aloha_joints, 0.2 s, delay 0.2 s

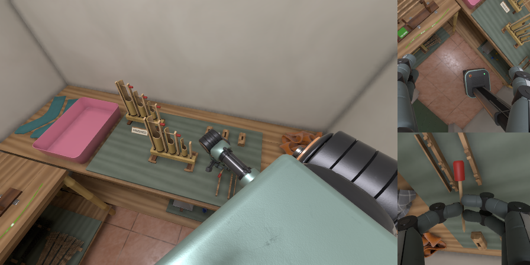R joints -5 15 95 -1 -101 -17, 349 -383 110, -18 -27 -95, 93 25 -25, 0, tips 0 -10 129, 12 5 131, -12 6 131. L joints 34 113 113 -54 87 -74, 387 399 720, 39 -19 -90, -16 -98 14, 126, tips 0 75 145, 12 -74 147, -12 -74 147. Torso joints 902. Base. Head -38 52. Camera 112 -45 877, 49 -38 -78, -61 -79 0
[0.601, 1.979, 1.979, -0.944, 1.521, -1.294, 1.00, 0.000, 0.075, 0.145, 0.012, -0.074, 0.147, -0.012, -0.074, 0.147, -0.082, 0.262, 1.659, -0.010, -1.760, -0.294, 0.00, 0.000, -0.010, 0.129, 0.012, 0.005, 0.131, -0.012, 0.006, 0.131, 0.902, 0.000, 0.000, 0.000, -0.660, 0.901]

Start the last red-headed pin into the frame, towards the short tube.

[0.601, 1.979, 1.979, -0.944, 1.521, -1.294, 1.00, 0.000, 0.075, 0.145, 0.012, -0.074, 0.147, -0.012, -0.074, 0.147, -0.082, 0.244, 1.716, -0.050, -1.729, -0.897, 0.00, 0.000, -0.007, 0.127, 0.012, 0.002, 0.129, -0.012, 0.005, 0.130, 0.902, 0.000, 0.000, 0.000, -0.659, 0.901]
